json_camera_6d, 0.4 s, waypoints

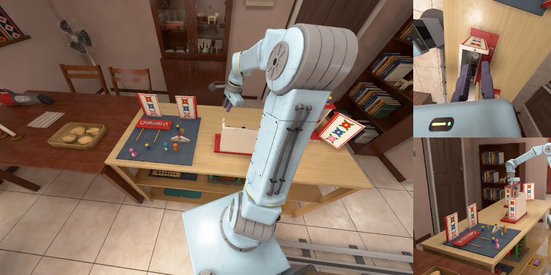R 93 -151 658, -23 65 72, -33 -75 57, 20. Base. Head -19 49. Camera 710, 0 -65 -76
{"arm": {"position": [0.093, -0.151, 0.658], "rotation": [-0.915, 0.112, -0.388, -0.334, -0.751, 0.569], "gripper": 0.020}, "base": [0.000, 0.000, 0.000], "head": [-0.331, 0.857]}

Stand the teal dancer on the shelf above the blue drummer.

{"arm": {"position": [0.043, -0.165, 0.626], "rotation": [-0.742, 0.368, -0.561, -0.642, -0.632, 0.434], "gripper": 0.029}, "base": [0.000, 0.000, 0.000], "head": [-0.330, 0.857]}
